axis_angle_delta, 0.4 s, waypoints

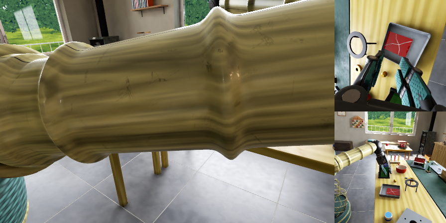R 642 -540 185, 39 -18 -90, -82 37 -43, 36. Camera -37 -575 334, 84 38 -38, 38 -92 -7

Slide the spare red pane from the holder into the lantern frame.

position: 4.8 8.3 5.2; rotation: 0.33 0.84 0.43 5.2
